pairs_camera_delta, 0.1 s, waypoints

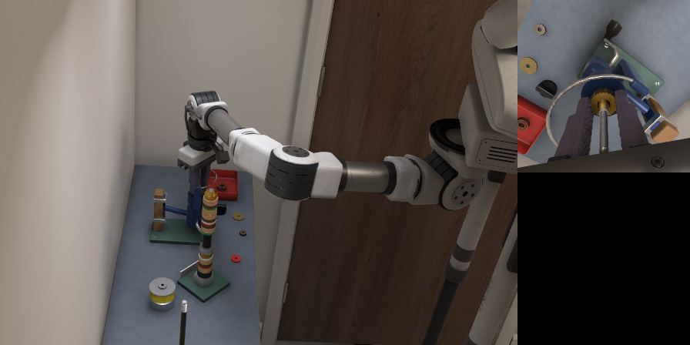R -146 33 1765, -11 82 56, -62 38 -68, 24. Camera 1189, 10 -82 -56

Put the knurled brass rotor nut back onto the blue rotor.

position x=+0 y=+2 z=+2 rotation rx=-2.9 ry=+23.3 rz=+15.4 grip=-24
